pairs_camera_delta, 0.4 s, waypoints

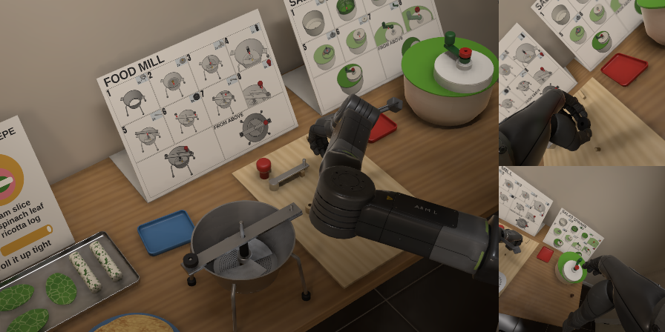R 512 -283 1549, 6 72 70, -41 -62 67, 96, tips 15 -12 123, 21 106 124, 4 106 125, -13 107 122, -28 104 102. L 195 -29 1849, 6 71 70, 42 61 -67, 21, tips 16 -29 124, 22 -64 125, 4 -65 125, -12 -59 122, -28 -61 110. Base. Camera 1350, -6 -71 -70

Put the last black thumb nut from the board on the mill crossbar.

R: position x=+0 y=+0 z=+0 rotation rx=+0.1 ry=+0.0 rz=+0.0 | L: position x=-32 y=+12 z=-83 rotation rx=-1.6 ry=-19.6 rz=-18.9 grip=-14 thumb thumb_x=+1 thumb_y=-11 thumb_z=-3 index index_x=+0 index_y=+7 index_z=-2 middle middle_x=+0 middle_y=+4 middle_z=-2 ring ring_x=+0 ring_y=+0 ring_z=+0 little little_x=+0 little_y=+0 little_z=+0 | base forward=+0 left=+0 turn_left=+0.0
